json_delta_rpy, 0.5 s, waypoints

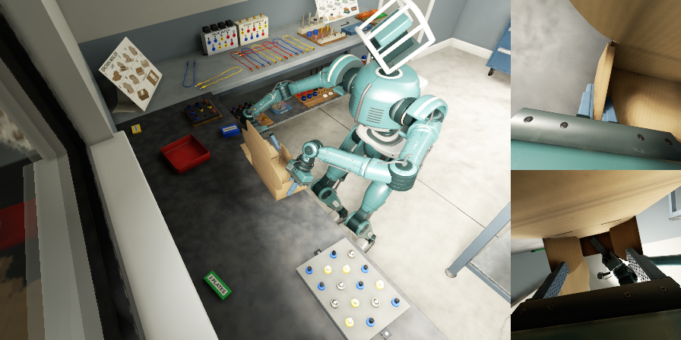R 531 -136 960, 9 96 -28, -100 10 0, 100. L 565 80 926, 47 -4 -88, -8 -100 0, 9. Base. Camera 1010 684 1831, -31 -62 -72, -86 51 -6

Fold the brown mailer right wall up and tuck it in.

{"right": {"position": {"x": -21.9, "y": -76.0, "z": 11.1}, "rotation": {"roll": -17.3, "pitch": -22.8, "yaw": 11.8}, "grip": 0.41}, "left": {"position": {"x": -0.1, "y": -0.5, "z": -0.6}, "rotation": {"roll": 0.0, "pitch": -0.2, "yaw": 0.0}, "grip": 0.00}, "base": {"forward": -0.1, "left": 0.1, "turn_left": 0.0}}
